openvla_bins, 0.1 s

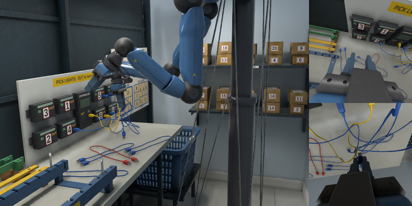R -182 13 1694, 19 97 12, 34 -18 92, 15. L -258 -62 1234, -64 67 37, 33 -19 92, 34. Base. Camera 495, -3 -98 -19

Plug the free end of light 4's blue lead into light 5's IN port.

130 118 131 132 126 140 0 128 128 128 128 128 128 92 128 128 128
